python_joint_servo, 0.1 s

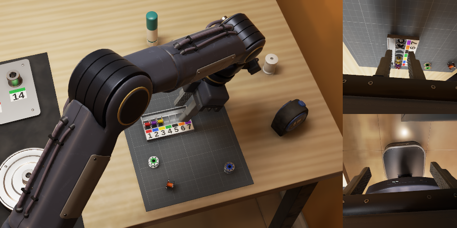R joints -45 26 -3 89 -14 79 47, 377 19 215, 0 0 -100, 0 -100 0, 110. L joints 19 44 -12 62 -22 88 -25, 451 475 45, -43 4 -90, -9 -100 0, 28. Torso joints 426. Camera 207 -69 1042, 19 47 -86, 94 -35 2
right.servo_j([-0.788, 0.459, -0.046, 1.552, -0.239, 1.379, 0.819])
right.gripper.move(0.110)
left.servo_j([0.323, 0.775, -0.210, 1.087, -0.390, 1.535, -0.443])
left.gripper.move(0.028)
torso.move(0.426)

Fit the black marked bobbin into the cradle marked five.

left.servo_j([0.343, 0.745, -0.190, 1.143, -0.368, 1.424, -0.441])
